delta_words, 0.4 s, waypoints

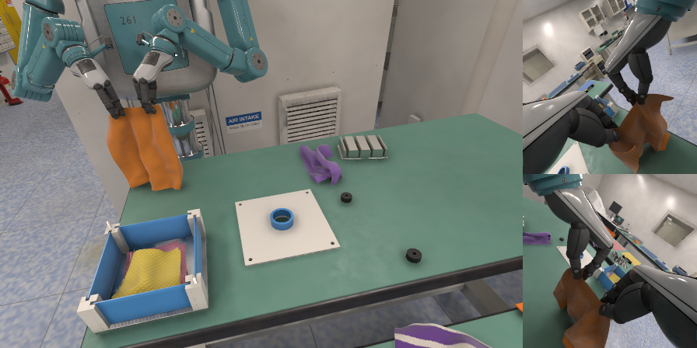R -388 267 696, 19 98 1, 53 -9 -85, 0, tips 15 39 124, 22 49 125, 4 47 125. L -311 268 712, -18 98 -6, 18 9 98, 0, tips 14 -40 125, 19 -52 126, 4 -50 125. Base. Camera 503, -5 57 82, 100 8 0

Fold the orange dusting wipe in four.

R left 2 up 30 away 10 tipaway 5 ccw 1 tipleft 1t502519493i497488495m500494496 L left 2 up 30 away 8 tipaway 5 cw 1 tipleft 1t503478491i500514494m501507497 B500501500
